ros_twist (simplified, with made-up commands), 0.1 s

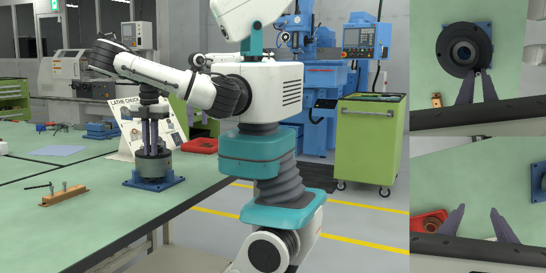R 424 -260 978, 0 0 -100, 35 94 0, 64. L 394 101 931, 0 1 -100, -100 -9 0, 17. Base. Camera -457 1191 1256, 49 -85 -20, -86 -50 0

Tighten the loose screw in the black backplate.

right_twist: {linear: {x: 0.000, y: 0.000, z: 0.000}, angular: {x: 0.00, y: 0.00, z: 0.00}}
right_gripper: {position: 0.065}
left_twist: {linear: {x: -0.001, y: -0.005, z: -0.001}, angular: {x: -0.01, y: 0.01, z: 2.31}}
left_gripper: {position: 0.017}
cmd_vel: {linear: {x: 0.000, y: 0.000}, angular: {z: 0.00}}
